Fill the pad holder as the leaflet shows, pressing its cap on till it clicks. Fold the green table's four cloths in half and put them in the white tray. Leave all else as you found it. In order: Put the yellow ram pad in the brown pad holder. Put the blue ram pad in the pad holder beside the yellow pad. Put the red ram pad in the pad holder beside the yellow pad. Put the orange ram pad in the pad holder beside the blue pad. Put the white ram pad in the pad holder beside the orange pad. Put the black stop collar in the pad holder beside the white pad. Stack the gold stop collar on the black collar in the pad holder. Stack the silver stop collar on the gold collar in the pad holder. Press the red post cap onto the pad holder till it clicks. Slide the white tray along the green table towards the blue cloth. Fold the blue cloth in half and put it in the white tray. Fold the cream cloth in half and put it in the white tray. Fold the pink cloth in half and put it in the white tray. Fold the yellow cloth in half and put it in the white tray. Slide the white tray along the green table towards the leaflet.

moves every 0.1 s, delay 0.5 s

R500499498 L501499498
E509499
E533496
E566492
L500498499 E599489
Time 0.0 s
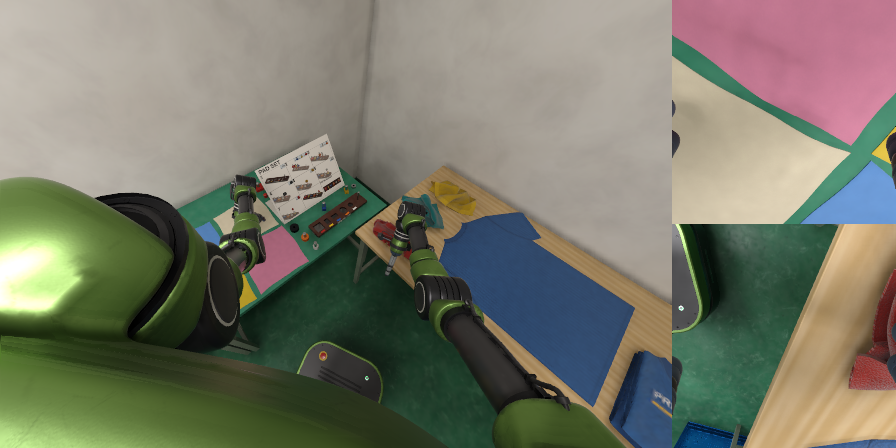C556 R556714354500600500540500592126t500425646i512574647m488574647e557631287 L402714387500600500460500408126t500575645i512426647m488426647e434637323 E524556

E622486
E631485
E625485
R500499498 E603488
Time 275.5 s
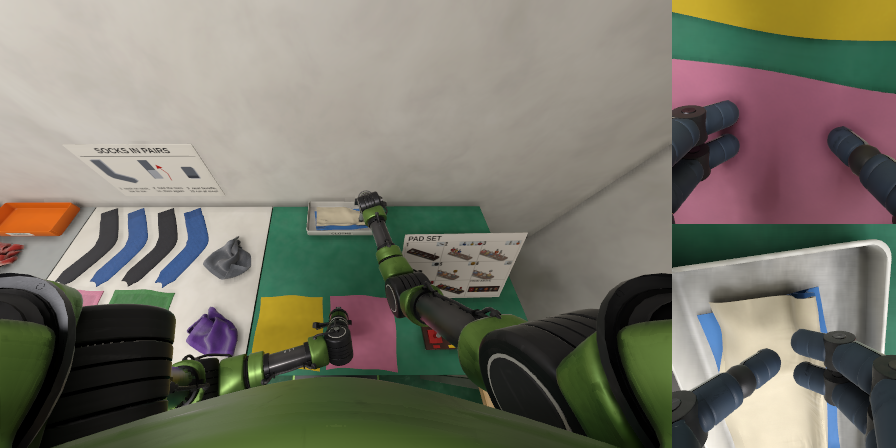C558 R528714399500599512496512401006t500489643i512513645m488512645e543645291 L499729280500600499501501600055t500536645i512464647m488464647e417654241 E500558

Lt500501500
hold
hold
R501499499 Lm500499500
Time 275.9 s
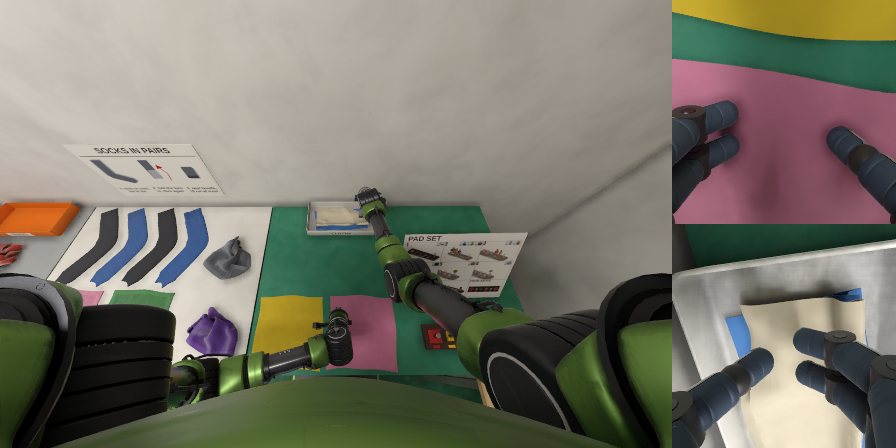C558 R528717405500599513496513401013t500484645i512515647m488514646e542642297 L499728280500600499501501600055t500536646i512464647m488464647e417653241 E500558

Li500504500
R501499498
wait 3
R499505502
R499510503
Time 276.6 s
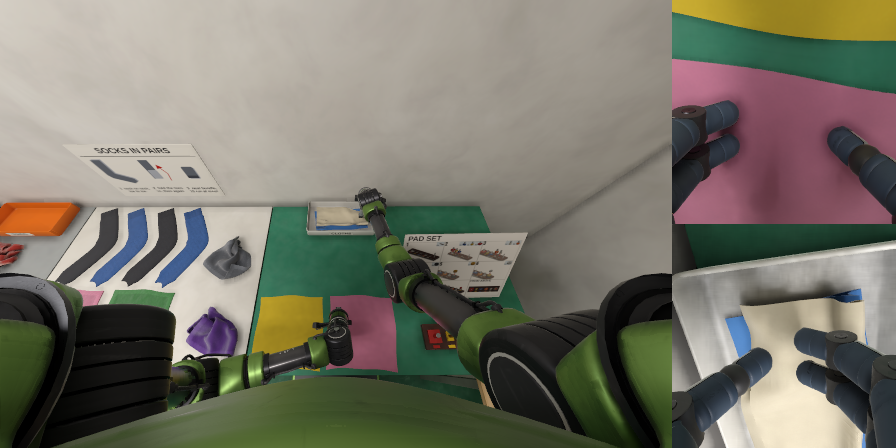C558 R528717405500599514496514401014t500484645i512515647m488515646e542642297 L499729280500600499501501600055t500536645i512464647m488465647e417654241 E500558

R499513503 Lt500502501
R499513501
R500510497501500500500 Li500504500
R500507493
R500503489
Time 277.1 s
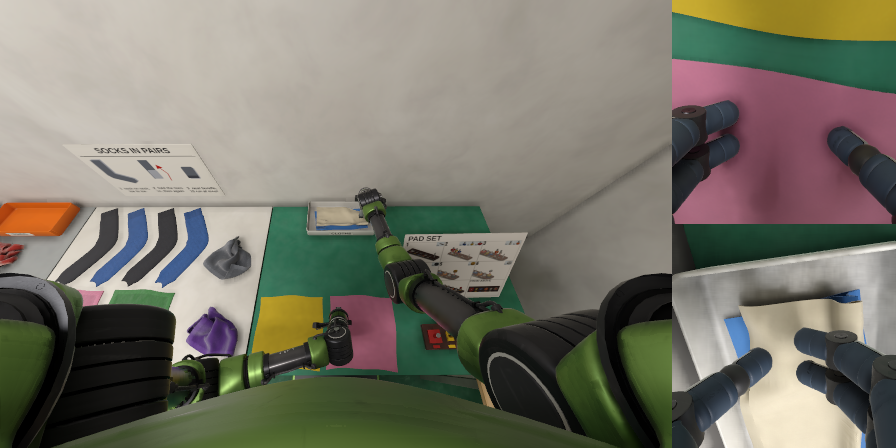C558 R528717405500599514496514401014t500484645i512515647m488515646e542642297 L499729280500600499501501600055t500536645i512464647m488465647e417654241 E500558

R500501486 Lt500502500m500501500
R500500485 Lm500501500
R501500484 Lm500500501
R500500484 Lm500499500
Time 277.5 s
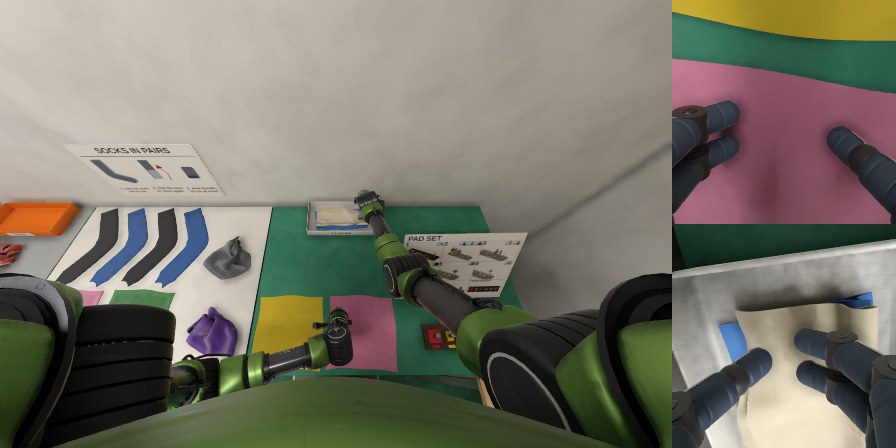C558 R528722405500599514496514401014t500484645i512515647m488515646e542640300 L499729280500600499501501600055t500536646i512465647m488464646e417654241 E500558

R500501484
R500501484
R500500485
R500499486
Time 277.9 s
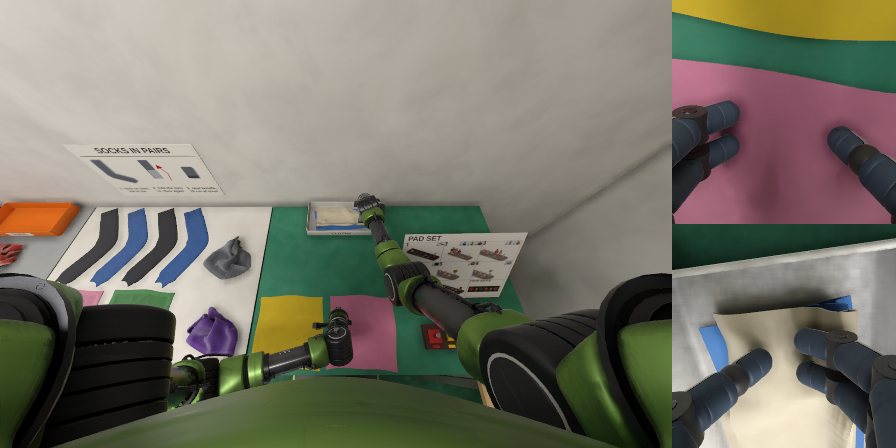C558 R528723401500599514496514401014t500484645i512515647m488515646e542643295 L499729280500600499501501600055t500537646i512465647m488465646e417654241 E500558

R500498489
R500494491 Li500503500m500501500
R500489494 Lm500501500
R500483495 Lm500501500
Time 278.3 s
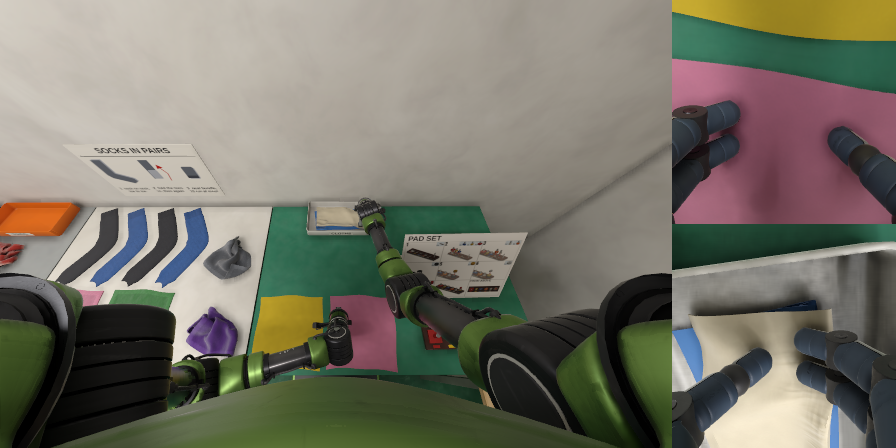C558 R528723396500599514496514401014t500484645i512515647m488515646e543647289 L499729280500600499501501600055t500537645i512465647m488464647e417654241 E500558

R500478495 Lm500500501
R500475494 Lm500499500
R500476493 Lm500499500
R500483494 Lm500500499
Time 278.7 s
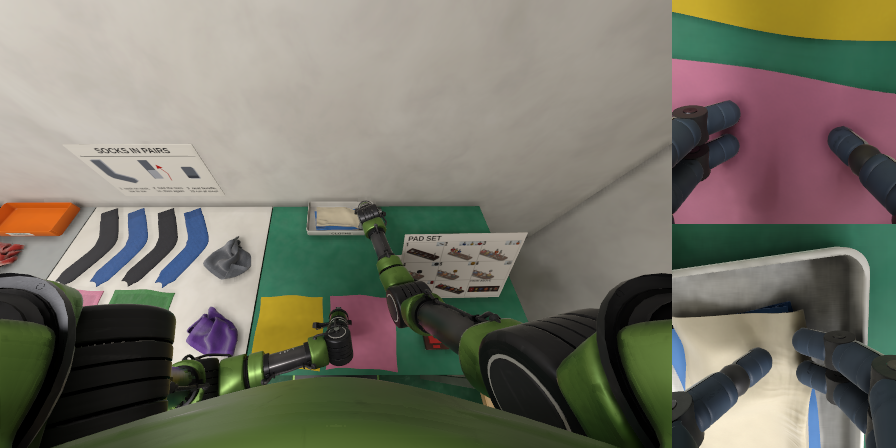C558 R528722392500599514496514401013t500484645i512514646m488515646e544649284 L499729280500600499501501600055t500537645i512465647m488464646e417654241 E500558

Lm500501500
Lm500500501
Lm500500501
Li500502500
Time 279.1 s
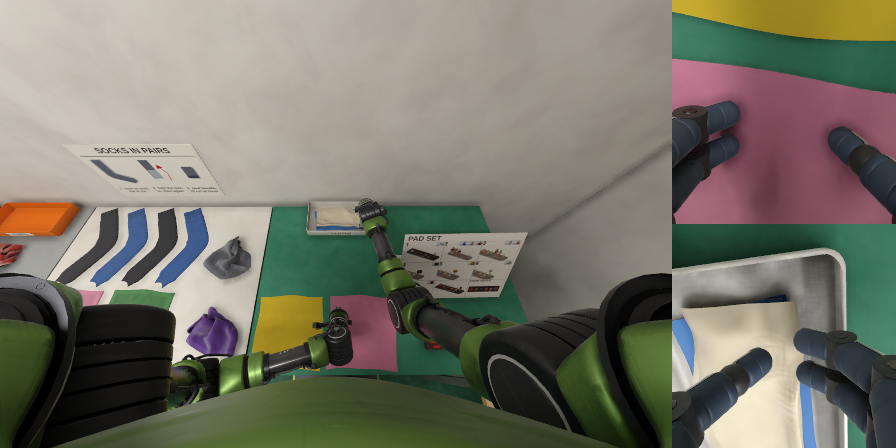C558 R528715390500599514496514401014t500484645i512515646m488515646e545650281 L499729280500600499501501600055t500537645i512465647m488464647e417654241 E500558

Rt500498500i500503500m500503500
R500499494
R500499487499500500500t500496500i500504500m500504500 Lm500500499
R499498477498500500500i500504500m500504500
R499497468498500500500t500496500i500504500m500504500
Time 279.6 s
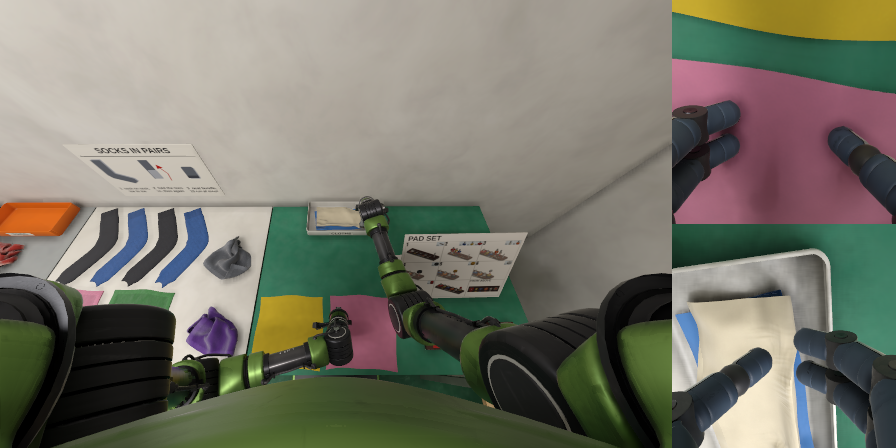C558 R528711388500599514496514401014t500484645i512515646m488515646e545651279 L499729280500600499501501600055t500537645i512465647m488465647e417654241 E500558

R498497459497500500500t500496500i500504500m500504500
R498497453497500500500t500496500i500504500m500504500 Lm500500501
R498497451497500500500t500496500i500504500m500504500
R498497450496500500500t500496500i500504500m500504500
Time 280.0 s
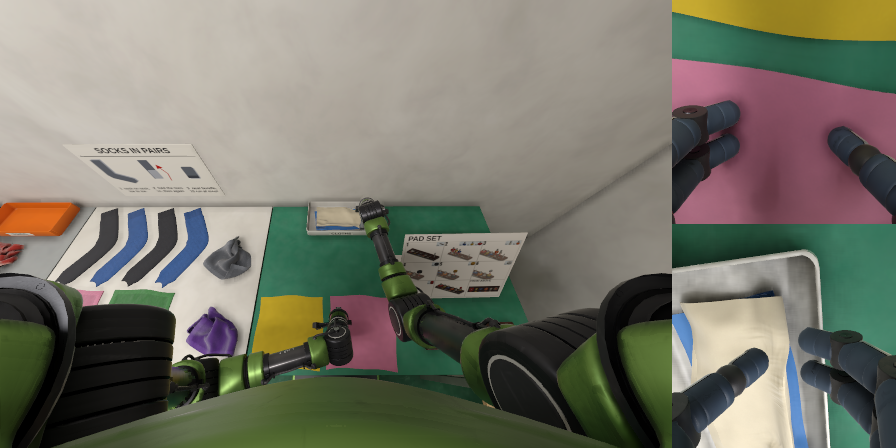C558 R528711386500599514496514401020t500481645i512518646m488518646e545652277 L499729280501600499501501600055t500537645i512465647m488465646e417653241 E500558

R498497450496500500500t500496500i500504500m500504500
R498497450496500500500t500496500i500504500m500504500
R498498449496500500500t500496500i500504500m500505500
R500498450496500500500t500496500i500504500
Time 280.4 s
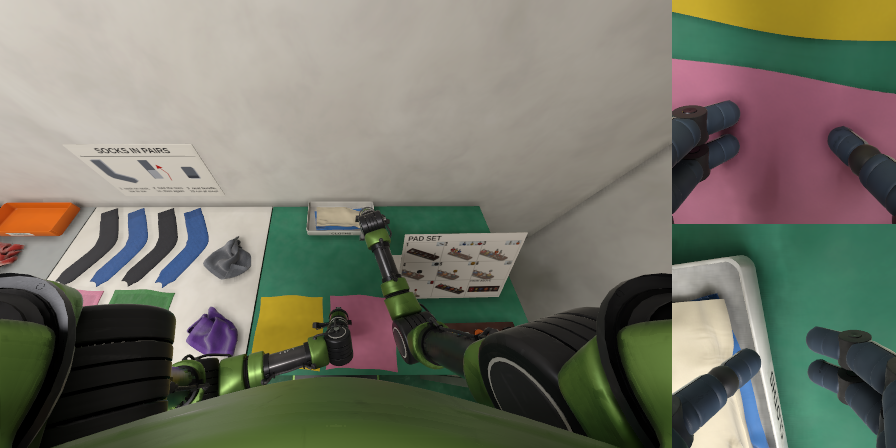C558 R527710373500599511496511401028t500477645i512522646m488522646e547655266 L499729280500600499501501600055t500537645i512465647m488465646e417654241 E500558

R501499450t500496500i500505500m500505500
R503500450498500500500t500496500
R505502450498500500500t500497500i500503500m500503500
R507502450t500498500i500502500
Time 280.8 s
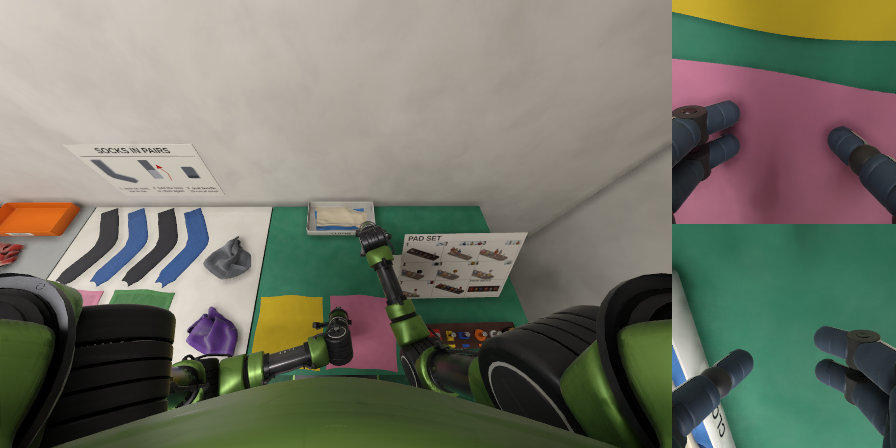C558 R526709353500600506496506400039t500471646i512527646m488527646e550657252 L499729280501600499501501600055t500537645i512465647m488465647e417654241 E500558

R507503450498500500500 Li500501500
R508503451498500500500
R508503451
R508504451498500500500 Lm500499500
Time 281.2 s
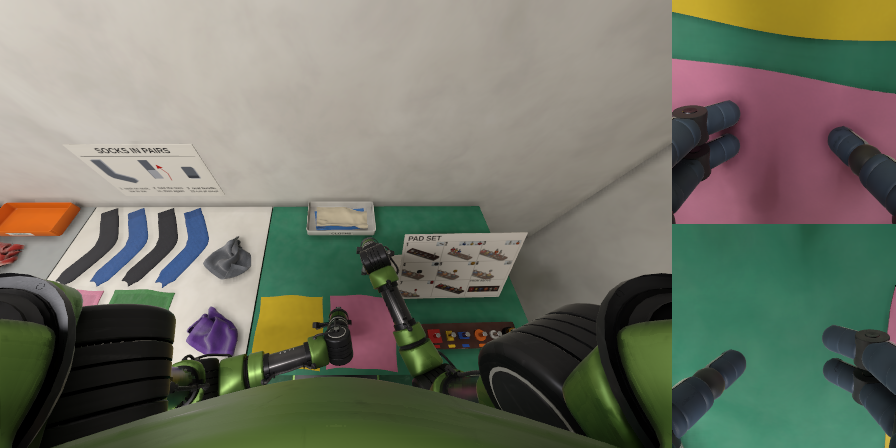C558 R526709335500600503496503400049t500467645i512532647m488532646e556656237 L499729280501600499501501600055t500537645i512465647m488465647e417654241 E500558

R510505451
R511506452498500501500
R514508453
R516510454498499500500
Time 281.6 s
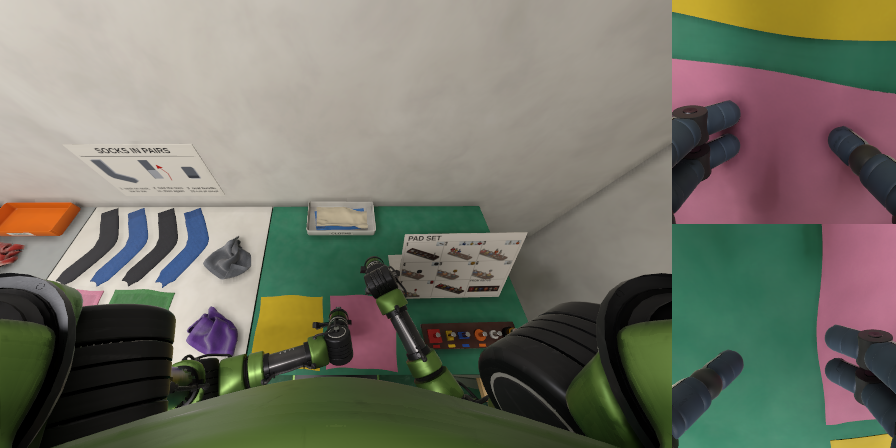C558 R529710317500600502496502400051t500465645i512534646m488533646e563653222 L499729280501600499501501600055t500537645i512465647m488465647e417654241 E500558

R517512455
R517515457499499500500 Lm500499500
R514522465 Lt500501501
R510527475
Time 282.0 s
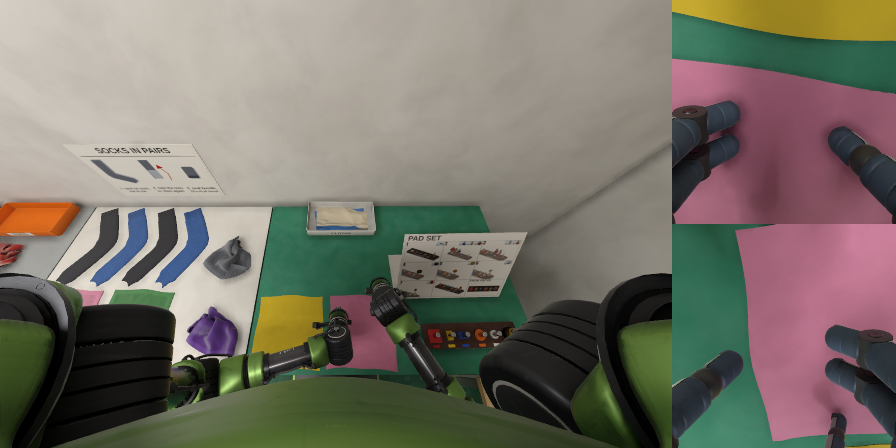C558 R533712300500600500496500400051t500465645i512534646m488533646e573646209 L499729280500600499501501600055t500537645i512465647m488465647e417654241 E500558

R505525487
R502520495
R500511499 Lt500501500i500500499
R499505500 Li500500499
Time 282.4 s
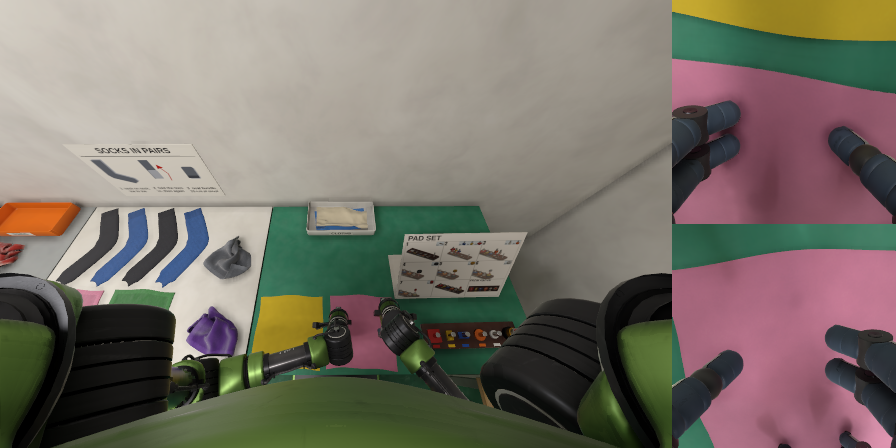C558 R539716284500600499497499400051t500465645i512534646m488533646e584637200 L498729281500600499501501600055t500537645i512465646m488465647e417654241 E500558

Li500500501
Li500500501
hold
Li500499500
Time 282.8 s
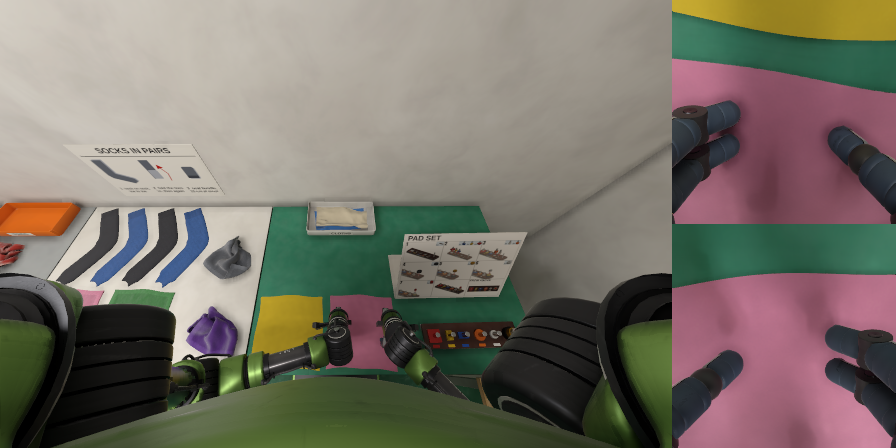C558 R541725279500600498497498400051t500465645i512534646m488533646e589634200 L498729281500600499501501600055t500537646i512465647m488465646e417654241 E500558

hold
R500500501
R499500502
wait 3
R501504499500499500500 Li500498501
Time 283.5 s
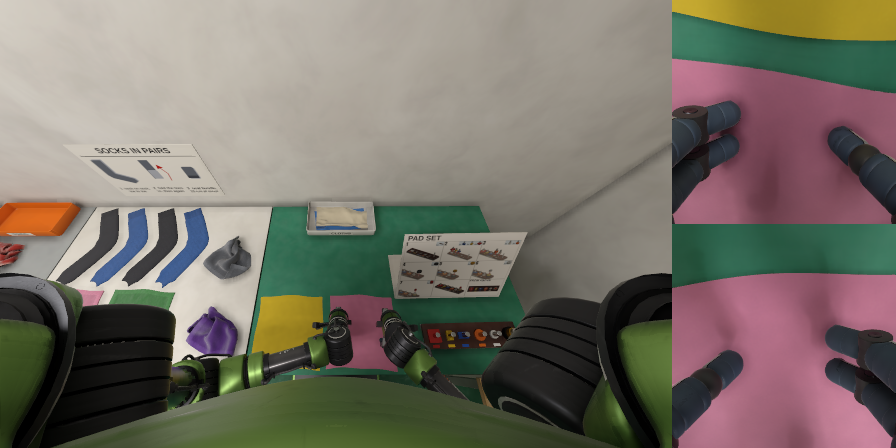C558 R540725279500600498497498400051t500465645i512534646m488533646e589635201 L498729281500600499501501600055t500537646i512465646m488464646e417654241 E500558

R502507499
R502508499
R501507500
R500506500
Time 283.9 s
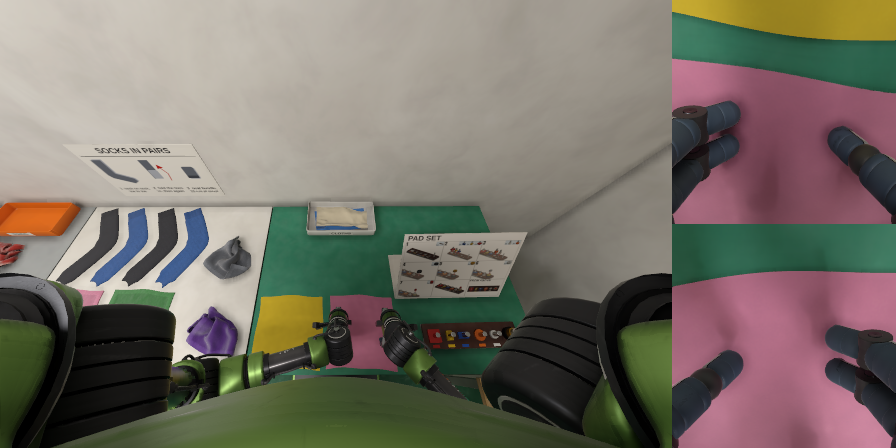C558 R540725279500600498497498400051t500465645i512534646m488533646e589635201 L498729281500600499501501600055t500537646i512465646m488464646e417654241 E500558

R500506500
hold
Lt500501500
hold
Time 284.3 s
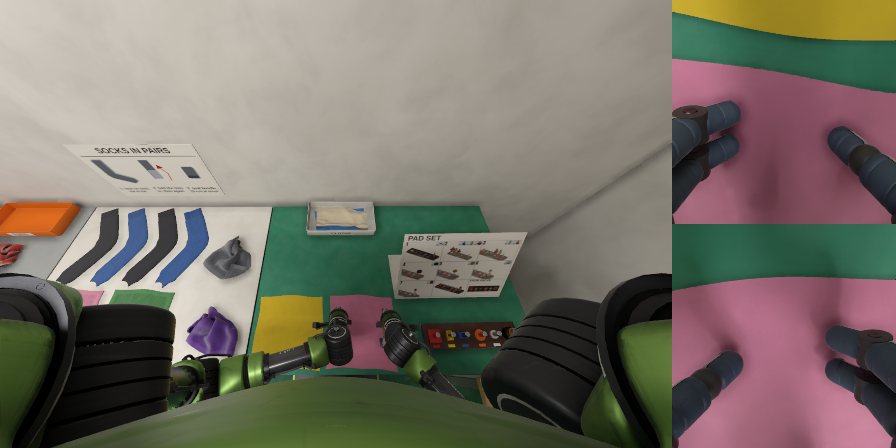C558 R541728279500600498498498400051t500465645i512534646m488533646e588635200 L498729281500600499501501600055t500537646i512465647m488464646e417654241 E500558

Rt500498500 Li500497501
hold
Rt500503500i500496500m500496500 Lt500496500i500503500m500504500
Rt500504501i500495500m500495500 Lt500495500i500505500m500505500
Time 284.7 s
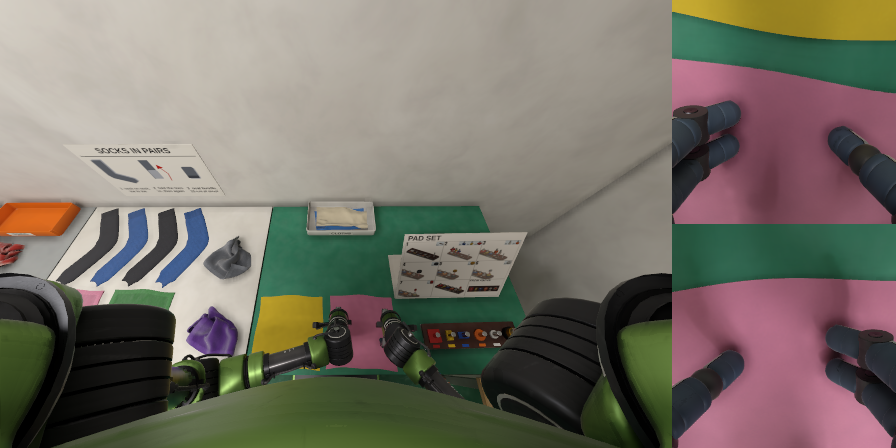C558 R541729279500600499498499400050t500466645i512534646m488534646e588636200 L499729281500600499501501600055t500537646i512465647m488464646e417654242 E500558

hold
Rt500504500i500495500m500495500 Lt500495500i500505500m500505500
Rt500505500i500495500m500495500 Lt500495500m500505500
Ri500495500m500495500 Lt500495500m500505500
Rt500501500 Lt500495500i500501500m500505500
Rt500501500i500495500m500495500 Lt500495500m500505500
Ri500495500m500495500 Lt500495500i500501500m500505500
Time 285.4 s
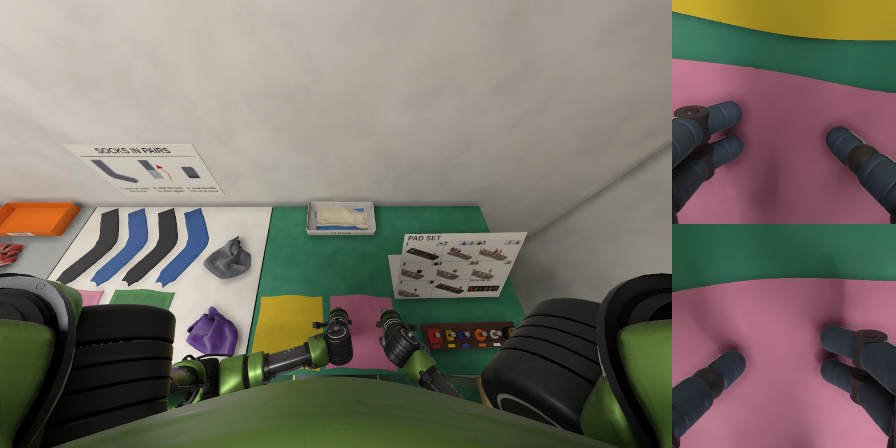C558 R541729279500600499498499400046t500467645i512530646m488530647e588636200 L499729281500600499501501600052t500535646i512466647m488468647e417654241 E500558

Rt500501500m500495500 Lt500494500i500501500m500505500
Rt500501500i500494500m500495500 Lm500505500
Rt500501500m500494500 Lm500506500
Rt500501500i500494500 Lt500494500m500503500
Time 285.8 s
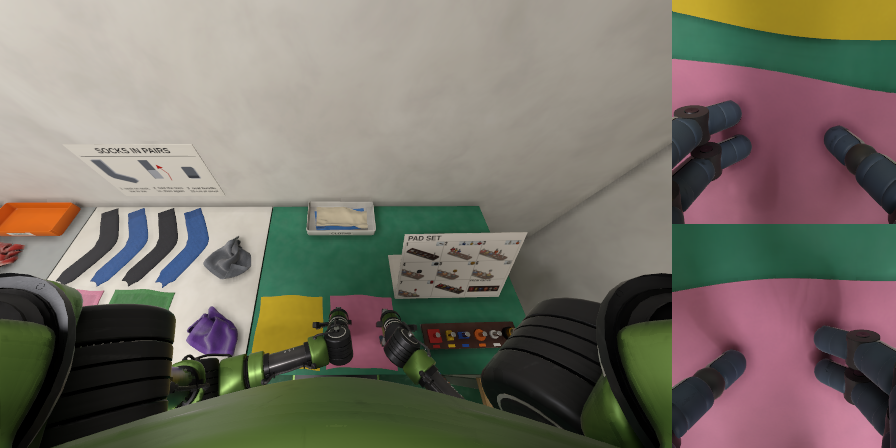C558 R541729279500600499498499400042t500467645i512527647m488526647e588636200 L499729281500600499501501600048t500534646i512465647m488473647e417654241 E500558

Rt500501500i500499499m500493499 Lt500494500m500501500
Rt500506499i500494498m500494498 Lt500493499
Rt500519495i500486495m500486495 Lt500493499
Rt500529491i500479493m500478492 Lt500493499
Rt500529490i500480493m500480492 Lt500494500
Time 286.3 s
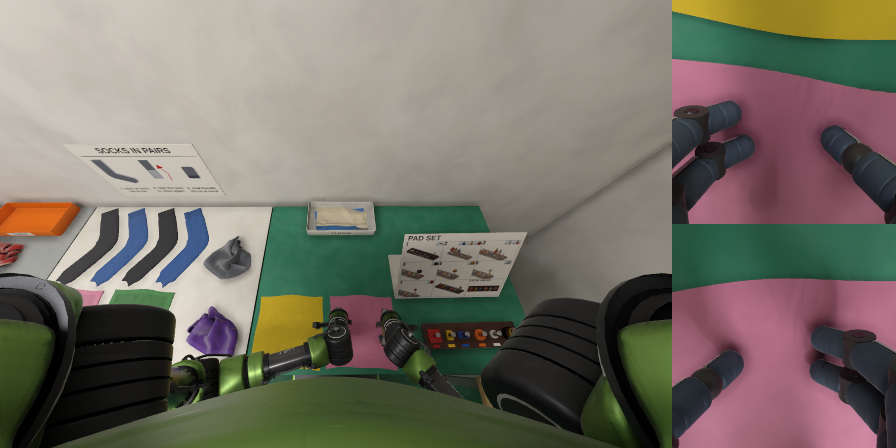C558 R541728279500600499498499400041t500466645i512525647m488523647e588636200 L499728281501600499501501600045t500532646i512466647m488474647e417654242 E500558

Rt500520492i500484494m500484494 Lt500494500
Rt500489507i500509506m500509506
Rt500491506i500508505m500508505 Lt500493499
Rt500503500i500498500m500498500 Lm500502499
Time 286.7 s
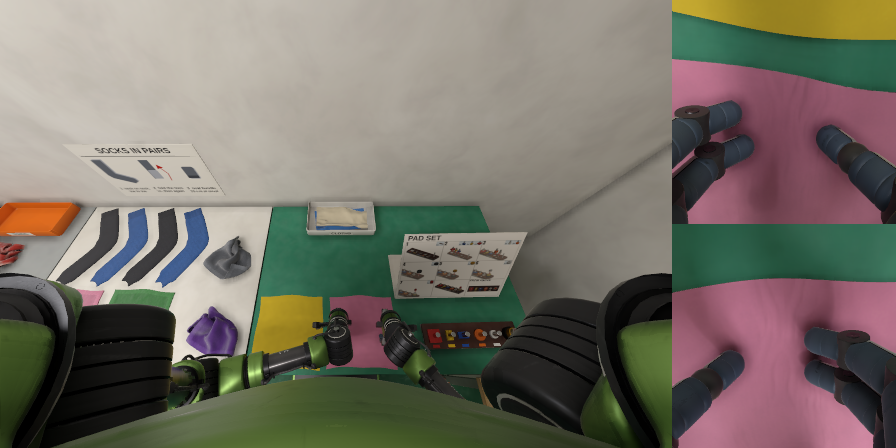C558 R541729279500600499498499400031t500469644i512518645m488517645e587636200 L499728281501600499501501600041t500528646i512466647m488474647e417654241 E500558

Rt500519491i500486494m500486494 Lt500493499
Rt500521489i500484492m500484492 Lt500494500
Rt500517492i500486494m500486494 Lm500501500
Lt500493499
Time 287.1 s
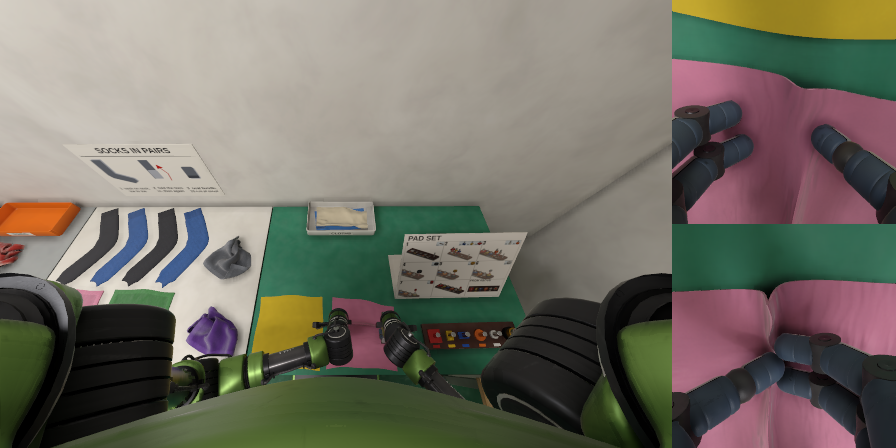C558 R541729279500600498498498400000t500490639i512504642m488503642e587636200 L499728281501600499501501600039t500526646i512466647m488473647e417654241 E500558

Rm500487493 L499504498t500493499
Rt500517491i500486493m500486492 Lt500492499
Ri500485493m500485493
hold
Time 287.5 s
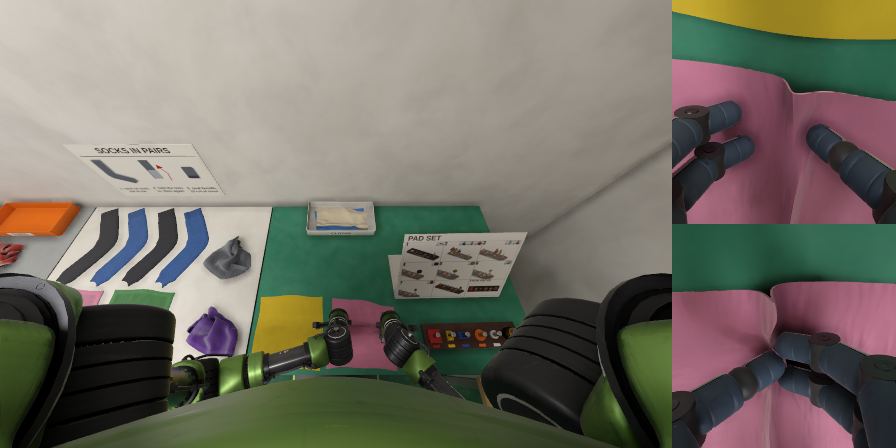C558 R541729279500600498498498400000t500492640i512504642m488502643e587636200 L499728281501600500501500600035t500522646i512466647m488475646e417654241 E500558

Lt500492499
Rt500518491m500485492
Ri500485492 Lt500491499
Rt500518490
Lt500490498
Rt500518490 Lt500489498
hold
Lt500490498
Lt500490498
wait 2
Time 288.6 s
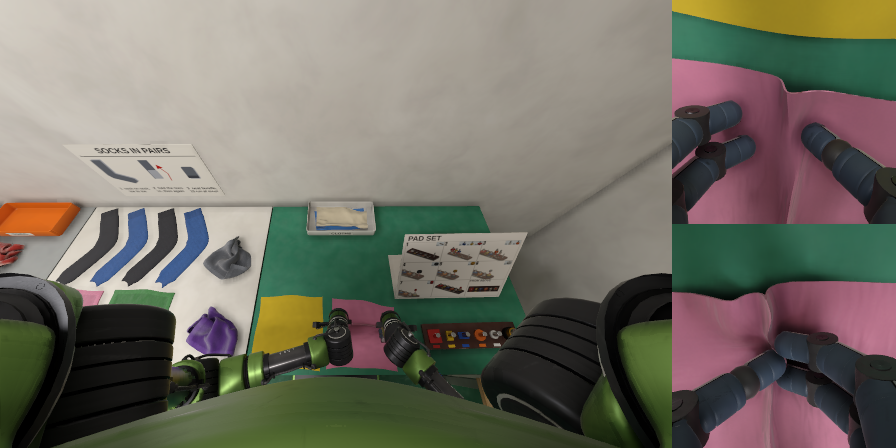C558 R541729279500600498498498400000t500492641i512503644m488501644e587636200 L499728281501600500501500600032t500519647i512466647m488475647e417654241 E500558

Lt500491499
hold
Lt500491498
Lt500489498
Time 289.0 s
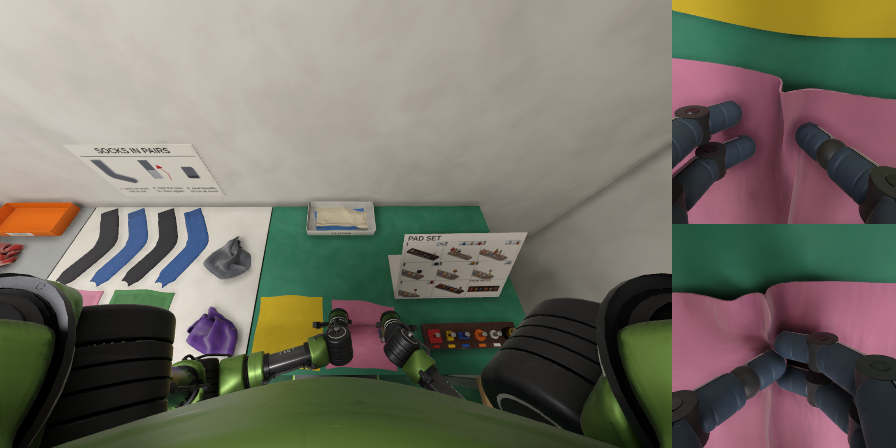C558 R541729279500600498498498400000t500492641i512503644m488501644e587636200 L499728281501600500501500600028t500515647i512466647m488475647e417654241 E500558

hold
Lt500489498
Lt500488495i500505499m500505499
Lt500477488i500515497m500514496
Lt500469480i500523494m500522492
Lt500475483i500522494m500520492
Lt500484490m500517494
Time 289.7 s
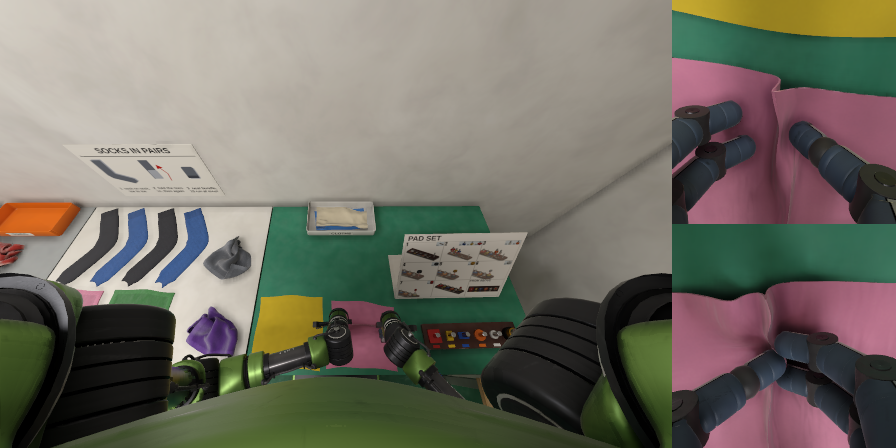C558 R541729279500600498498498400000t500492641i512503644m488501644e587636200 L499728281501600500501500600024t500512648i512466647m488475647e417654241 E500558

hold
Lt500484490m500518494
Lt500484489i500513496
Li500514496m500519493
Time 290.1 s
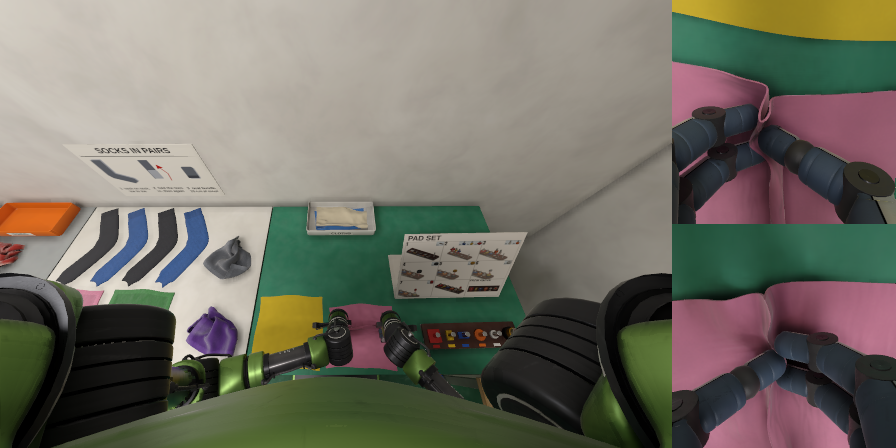C558 R541729279500600499498499400000t500492641i512503644m488501644e587636200 L498729281500600499501501600000t500493639i512480644m488484644e417654242 E500558

Lt500483489
Li500514495
hold
Rt500513494i500490495m500491495 Lt500483488i500515495m500520492
Rt500502500i500502500m500503500
Rt500494504i500510503m500511503
Rt500492504i500511503m500513503
Rt500491504i500511503m500513503
Rt500491504i500510503m500511503
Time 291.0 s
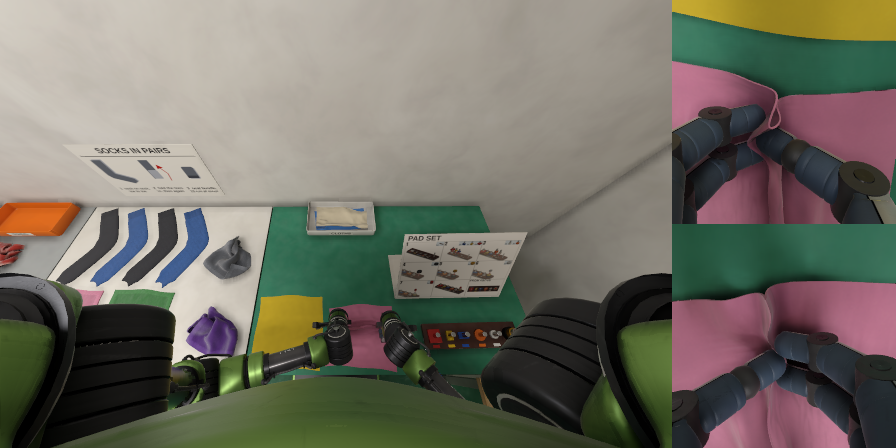C558 R541729279500600498498498400000t500492641i512503644m488501644e587636200 L498729280501600499501501600000t500492640i512480645m488483645e417654241 E500558

Rt500491503i500508502m500509502
Rt500491503i500507502m500508502
Rt500491503i500506502
Rt500491503
Rm500504502
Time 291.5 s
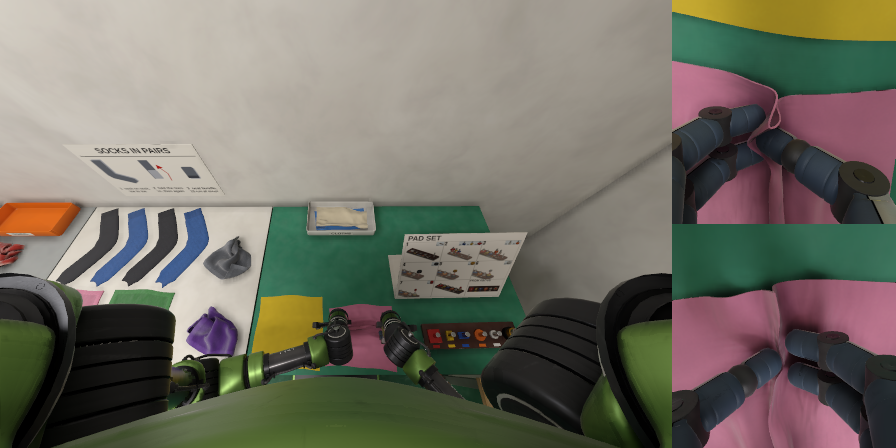C558 R541729279500600499498499400004t500489644i512511645m488510645e587636200 L498729281501600499501501600000t500492640i512480645m488483645e417654241 E500558

Rt500491503
Rt500491503
R500503499501500499500t500491503i500504502m500503502
R500501499502500499500t500487502i500506501m500505501
R500500499t500487502i500506501m500506501
